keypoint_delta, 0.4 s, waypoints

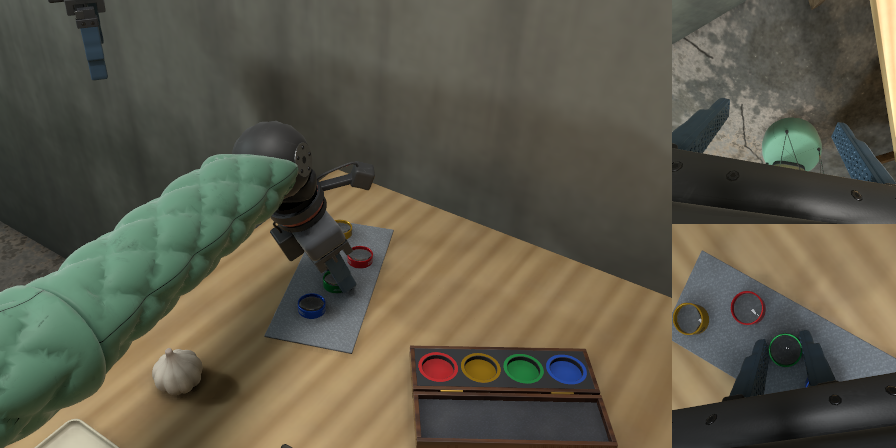R 2 623 734, 35 92 18, 45 0 -89, 34. L -327 414 951, 0 100 0, 29 0 -96, 110. Camera 647, 0 60 80, 100 0 0

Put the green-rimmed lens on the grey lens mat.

R500501499495500513506500489 L500500500501501500501501500
